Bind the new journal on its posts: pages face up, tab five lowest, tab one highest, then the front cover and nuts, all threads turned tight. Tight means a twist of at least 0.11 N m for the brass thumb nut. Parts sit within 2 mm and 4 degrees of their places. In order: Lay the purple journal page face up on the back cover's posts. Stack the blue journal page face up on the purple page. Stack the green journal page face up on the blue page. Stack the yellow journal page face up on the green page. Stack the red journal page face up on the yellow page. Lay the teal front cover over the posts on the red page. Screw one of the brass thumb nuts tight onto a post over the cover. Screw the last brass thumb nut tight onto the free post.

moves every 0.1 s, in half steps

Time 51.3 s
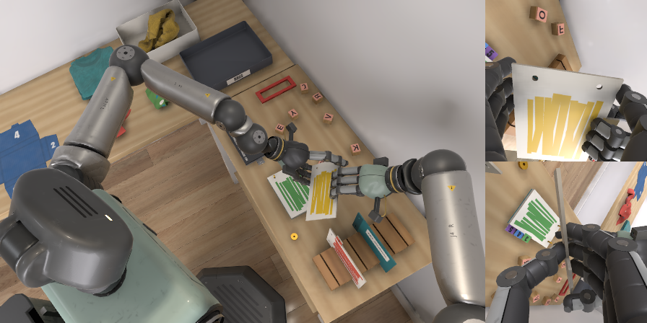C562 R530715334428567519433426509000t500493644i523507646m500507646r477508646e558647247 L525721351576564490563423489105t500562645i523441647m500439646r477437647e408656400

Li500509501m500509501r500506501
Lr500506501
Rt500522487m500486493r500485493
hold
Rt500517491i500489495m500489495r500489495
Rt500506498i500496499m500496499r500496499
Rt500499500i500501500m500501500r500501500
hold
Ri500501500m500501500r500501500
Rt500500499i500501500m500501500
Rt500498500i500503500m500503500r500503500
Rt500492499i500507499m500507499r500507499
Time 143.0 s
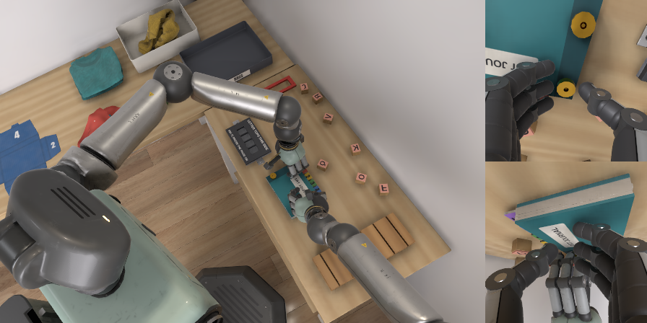C562 R509759347485574566402500479016t500482645i523516647m500516646r477516647e558672242 L502761376500600501432499573026t500523645i523479647m500479646r477479646e436661388

Ri500506502 L500498500500386500500e500502497
L499500498500386500500e503502498
L500500500502386499500e503500498
L500500500502388499500t500497500i500503500m500502500r500502500e503498498
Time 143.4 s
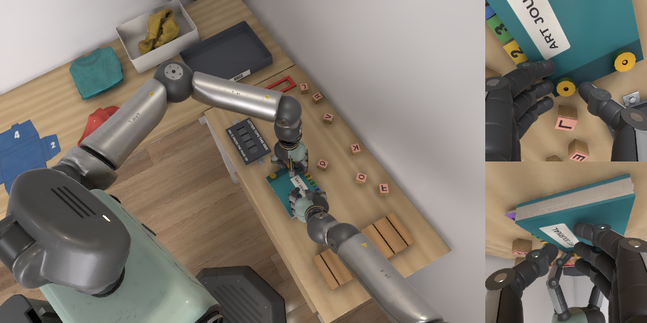C562 R509759347485574566402500479016t500482645i523516646m500516646r477516647e558672242 L503761376500600500400500496026t500523645i523479647m500479646r477479646e436660387

L497502500500386500500t500495500i500505500m500505500r500505500
L497500500500390500500i500505500
Ri500505503 L497502500502402499500t500495500i500504500m500505500r500505500e496524501
L497502500502424499500t500499500i500501500m500501500r500500499
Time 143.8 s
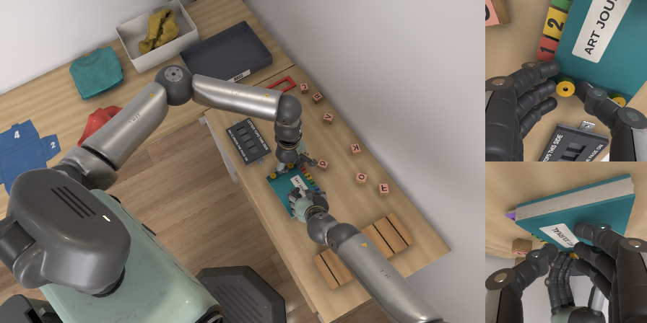C562 R509759347485574566402500479016t500482645i523516646m500516646r477516647e558672242 L502761376500600500428500431019t500519645i523484647m500482647r477484647e435664388

L499500498500460500500t500495498i500502499m500502499r500501499
Lt500490496i500505498m500505498r500504499
Lt500488495i500505498m500507498r500505499
Lt500488495i500506498m500509497r500506498
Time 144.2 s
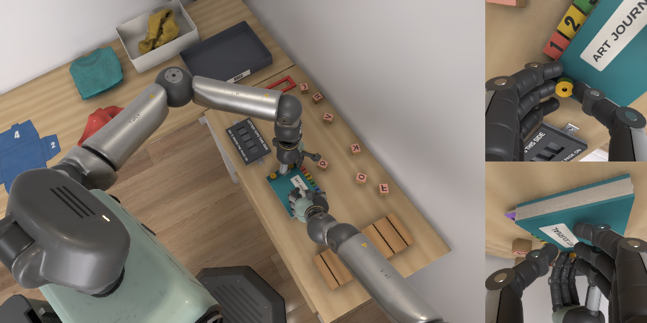C562 R509759347485574566402500479016t500482645i523516646m500516646r477516647e558672242 L502761376499600500449500414016t500516644i523487646m500482647r477486646e435665388

L500500500500506500500t500489496
L500500500500522500500t500491496
L498498501500542500500t500492497i500501500r500501500
L500498503499564498500
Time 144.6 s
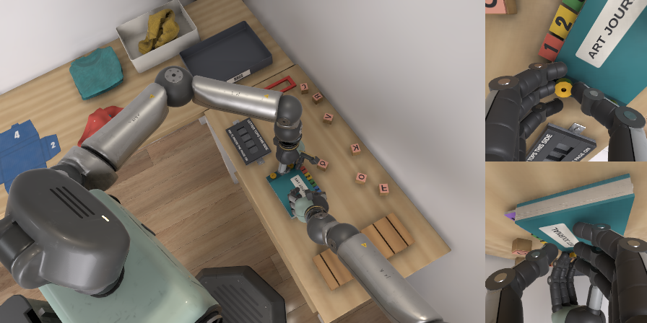C562 R509759347485574566402500479016t500482645i523516646m500516646r477516647e558672242 L502761376499600500435500424015t500514644i523492644m500482647r477491644e435665388

L501498502499584498500t500493498i500499501r500499501e509478498
L500498500500602500500t500493498m500508498
Ri500506503 L500498500500612500500t500494498
L500498500498614501500t500494498i500499500m500507498r500499501e515470493
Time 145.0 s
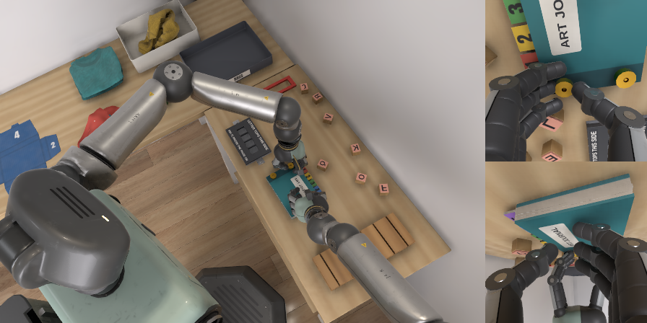C562 R509759347485574566402500479016t500482645i523516646m500516646r477516647e558672242 L502761376500600500401500486015t500515644i523491645m500482647r477490645e436660387

L500498500498614501500t500496498i500498500m500506498r500498500
L502498499500616500500t500496499m500505499r500498501
L500498497500614500500t500497499i500498501e513468490
L499498498498614501500t500495498
